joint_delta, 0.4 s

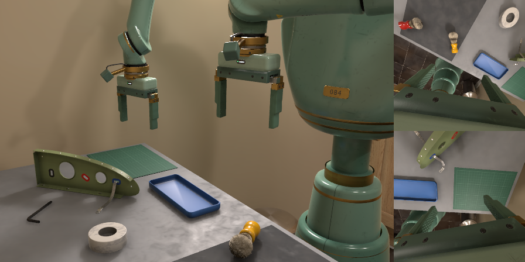R joints -53 117 4 105 105 -40 38, 326 -468 156, 0 0 -100, 0 -100 0, 110. L joints 84 0 -95 82 -129 102 -129, 404 -66 255, 0 0 -100, 0 -100 0, 110. Torso joints 479. Base. Camera 1059 363 465, -73 -62 -30, -65 76 0

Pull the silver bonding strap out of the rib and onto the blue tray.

R503501498503497500503500 L500502500503500500501500 B492511500
